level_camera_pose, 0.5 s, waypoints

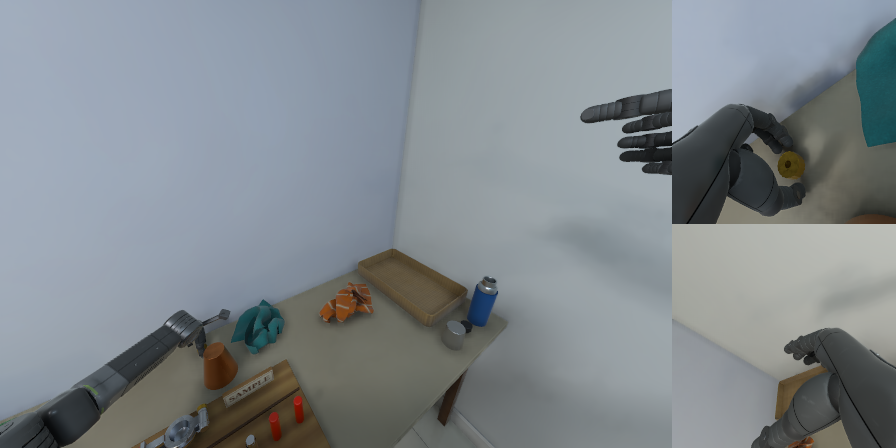R 305 -1 263, -43 21 88, 90 15 41, 96, tips 15 -12 123, 21 106 124, 4 106 125, -13 107 122, -28 104 102. L -447 676 516, 0 100 0, 57 0 -82, 43, tips 15 -18 124, 24 -76 126, 6 -76 125, -10 -40 66, -21 -39 59. Base. Camera 693, 0 40 91, 100 0 0
R576500316457521588590515541096t500500500i500500500m500500500r500500500l500500500 L388669379500600500557500418043t500500500i500500500m500500500r500500500l500500500 B500500500

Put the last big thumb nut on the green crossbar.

L388669379500600500557501418031t500495500i500507500m500505500
